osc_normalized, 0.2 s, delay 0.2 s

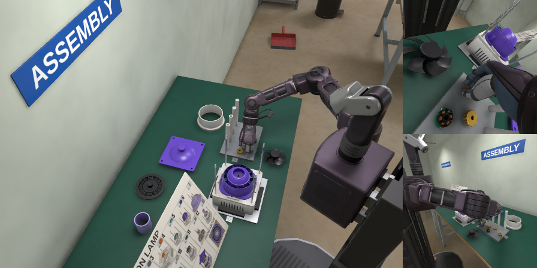R 432 -117 31, 0 0 -100, -52 85 0, 9, tips 13 29 105, 20 51 106, 5 50 106, -9 34 55, -18 33 50. Base. Camera -56 643 1124, 48 -47 -74, -73 -68 -3

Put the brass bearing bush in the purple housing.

[0.000, 0.000, 0.000, 0.000, 0.000, 0.000, 0.97, 0.000, 0.012, 0.001, 0.000, -0.013, 0.002, 0.000, -0.012, 0.000, 0.000, 0.000, 0.000, 0.000, 0.000, 0.000, 0.000, 0.000, 0.000]
